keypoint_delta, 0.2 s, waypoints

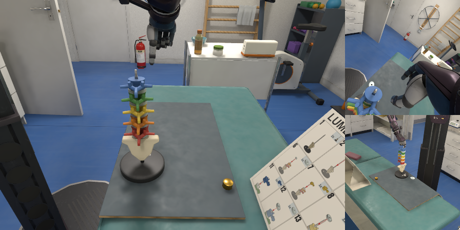R -46 162 539, -14 99 -1, -2 1 100, 28, tips 13 11 104, 13 68 105, 5 36 61, -8 34 53, -18 33 49. Base. Camera 525, 1 53 85, 100 -2 0

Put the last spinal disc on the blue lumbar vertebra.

R471507530499501498517502505t500500500i500500500m500500501r500500501l500500500
